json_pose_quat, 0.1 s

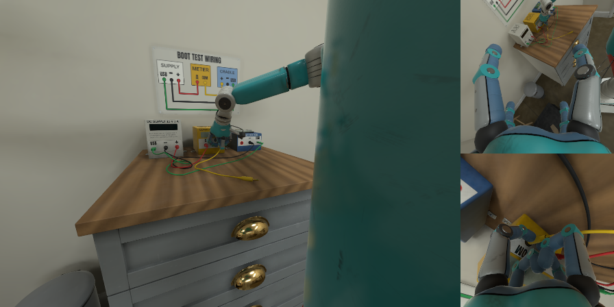R 514 -601 38, 43 -33 -84, 61 79 0, 6, tips 0 -12 111, 12 0 73, 0 7 110, 0 0 72. L 382 129 429, 26 -79 -55, -87 -45 23, 126, tips 0 73 123, 73 0 123, 0 -73 123, -73 0 123. Base. Head -58 13. Camera 124 -78 156, 52 -83 -23, -85 -53 0
{"right": {"position": [0.514, -0.601, 0.038], "rotation": [0.267, 0.310, 0.908, -0.091], "gripper": 0.006, "thumb": [0.000, -0.012, 0.111], "index": [0.012, 0.000, 0.073], "middle": [0.000, 0.007, 0.110], "ring": [0.000, 0.000, 0.072]}, "left": {"position": [0.382, 0.129, 0.429], "rotation": [0.328, 0.777, -0.412, 0.344], "gripper": 0.126, "thumb": [0.000, 0.073, 0.123], "index": [0.073, 0.000, 0.123], "middle": [0.000, -0.073, 0.123], "ring": [-0.073, 0.000, 0.123]}, "base": [0.000, 0.000, 0.000], "head": [-1.011, 0.230]}

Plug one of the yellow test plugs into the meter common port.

{"right": {"position": [0.522, -0.608, 0.037], "rotation": [0.265, 0.311, 0.908, -0.091], "gripper": 0.000, "thumb": [0.000, 0.003, 0.100], "index": [0.075, 0.000, 0.122], "middle": [0.000, -0.013, 0.092], "ring": [0.009, 0.000, 0.067]}, "left": {"position": [0.384, 0.127, 0.428], "rotation": [0.328, 0.778, -0.412, 0.343]}, "head": [-1.010, 0.230]}
